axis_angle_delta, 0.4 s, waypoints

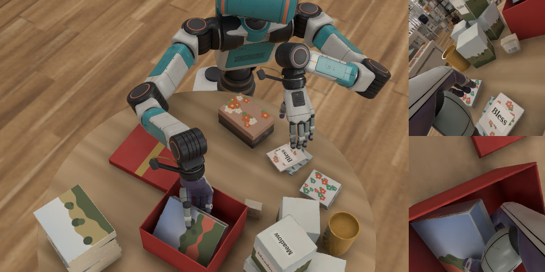R 769 -357 94, 83 -19 -52, -46 30 -84, 28, tips 13 22 122, 17 66 123, 3 65 123, -13 63 119, -27 62 108. L 557 -22 121, 0 0 -100, -100 0 0, 93, tips 15 10 122, 21 -103 119, 4 -105 123, -13 -106 119, -28 -102 98. Camera 1308 -458 1204, -58 14 -80, 22 97 1

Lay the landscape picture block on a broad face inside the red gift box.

right position: 0.0 -0.1 -2.9; rotation: -0.61 -0.79 0.10 2.9; gripper: 1.4; thumb: 0.2 4.4 -2.1; index: 0.3 -2.9 -1.0; middle: 0.1 -1.5 -0.7; ring: 0.1 -0.6 -0.2; little: -0.1 -0.1 0.0
left position: 0.0 0.0 0.0
